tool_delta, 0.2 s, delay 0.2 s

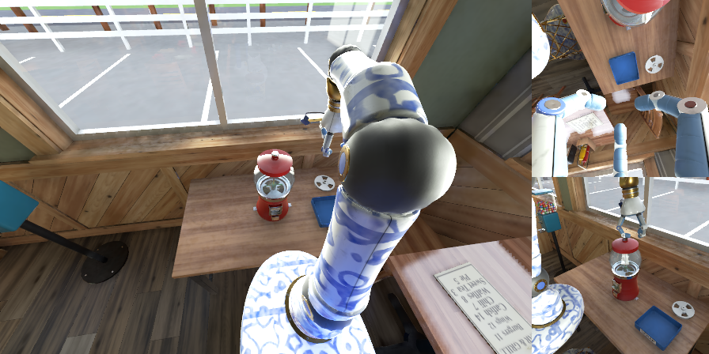R 224 378 464, 19 98 5, 61 -15 78, 44, tips 0 -30 133, 26 15 132, -26 15 132. Base. Head -7 49. Camera 883, 0 75 66, 100 0 0

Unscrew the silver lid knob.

R583489499505503567501t500500500i500500500m500500500 B500500500
